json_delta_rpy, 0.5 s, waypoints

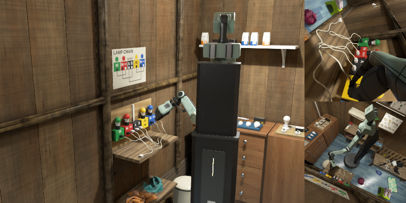R 404 513 176, 32 59 -74, -88 48 0, 8, tips 20 38 149, 21 75 150, 8 54 76, -13 52 67. Base. Camera -1783 -185 843, 92 32 -22, 32 -95 0

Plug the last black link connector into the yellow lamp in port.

{"arm": {"position": {"x": -11.1, "y": 57.0, "z": -11.3}, "rotation": {"roll": -0.1, "pitch": -0.2, "yaw": 15.5}, "grip": 0.00, "thumb": {"thumb_x": 1.4, "thumb_y": 14.1, "thumb_z": -3.7}, "index": {"index_x": 2.5, "index_y": -14.4, "index_z": -4.7}, "middle": {"middle_x": -0.1, "middle_y": -0.4, "middle_z": 0.7}, "ring": {"ring_x": 0.0, "ring_y": 0.0, "ring_z": -0.1}}}
